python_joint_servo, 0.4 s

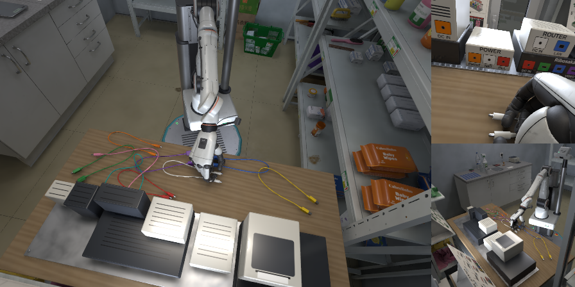R joints 9 -11 131 -19 20 49, 585 -58 3, 28 29 -92, 73 -68 1, 8, tips 26 45 154, 26 87 155, 9 62 105, -14 57 94, -30 56 84. Torso joints 282. Base. Camera 963 -202 810, -54 18 -82, 23 97 5
arm.servo_j([0.160, -0.184, 2.285, -0.336, 0.341, 0.852])
arm.gripper.move(0.008)
arm.move_thumb(0.026, 0.045, 0.154)
arm.move_index(0.026, 0.087, 0.155)
arm.move_middle(0.009, 0.062, 0.105)
arm.move_ring(-0.014, 0.057, 0.094)
arm.move_little(-0.030, 0.056, 0.084)
torso.move(0.282)
base.move(0.000, 0.000, 0.000)

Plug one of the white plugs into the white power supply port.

arm.servo_j([0.163, -0.173, 2.289, -0.314, 0.338, 0.830])
arm.gripper.move(0.001)
arm.move_thumb(0.025, 0.050, 0.154)
arm.move_index(0.026, 0.082, 0.156)
arm.move_ring(-0.014, 0.058, 0.093)
arm.move_little(-0.030, 0.056, 0.085)
